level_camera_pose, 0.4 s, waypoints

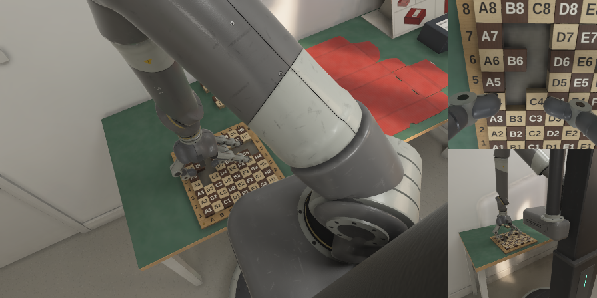R -145 721 409, 1 100 1, 93 -1 37, 46, tips 0 -36 158, 30 125 157, 0 34 161, -30 125 157. Base. Camera 775, -10 83 55, 99 12 0
R464680352501600501593499537046t500500500i500500500m500500500r500500500 B500500500

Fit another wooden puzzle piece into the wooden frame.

R485680387502600500597498523048i500500501m500501500
